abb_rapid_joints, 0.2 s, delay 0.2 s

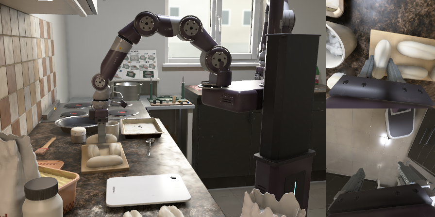R joints 36 -1 29 130 -1 21 -35, 253 -328 172, 1 -2 -100, -1 100 -2, 94. L joints 65 43 30 75 0 31 5, 249 596 46, 0 1 -100, -94 35 0, 38. Torso joints 839. Base. Camera -895 1025 407, 83 -52 -20, -53 -85 0
T_ROB_R: MoveAbsJ [35.8,-1.1,29.1,130.3,-0.9,20.8,-35.5], vmax, fine, tool0;
T_ROB_R: g_MoveTo 93.8;
T_ROB_L: MoveAbsJ [65.1,43.1,29.5,75.2,-0.1,31.3,4.5], vmax, fine, tool0;
T_ROB_L: g_MoveTo 37.6;
Set_torso [838.5];
Set_base [0.0,0.0,0.0];

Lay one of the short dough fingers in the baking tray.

T_ROB_L: MoveAbsJ [65.2,37.8,28.3,78.0,-0.1,35.2,4.5], vmax, fine, tool0;
T_ROB_L: g_MoveTo 37.2;
